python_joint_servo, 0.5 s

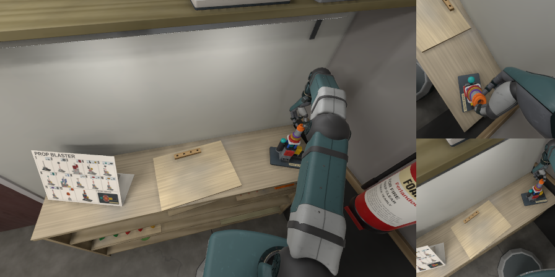R joints 11 66 37 77 -51, 691 -138 283, -47 -38 -80, 61 51 -61, 15, tips 15 24 124, 16 65 126, 6 43 69. Torso joints 781. Base. Head 11 51. Camera 15 187 927, 61 12 -78, 19 -98 0
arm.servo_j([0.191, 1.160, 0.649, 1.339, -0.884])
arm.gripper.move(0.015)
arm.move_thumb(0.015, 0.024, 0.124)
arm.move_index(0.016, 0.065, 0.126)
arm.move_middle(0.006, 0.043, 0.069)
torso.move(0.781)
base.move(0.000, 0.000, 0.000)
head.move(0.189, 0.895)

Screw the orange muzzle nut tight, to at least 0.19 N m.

arm.servo_j([0.255, 1.167, 0.636, 1.338, 0.049])
arm.gripper.move(0.000)
arm.move_thumb(0.017, 0.030, 0.123)
arm.move_index(0.016, 0.056, 0.124)
arm.move_middle(0.006, 0.043, 0.070)
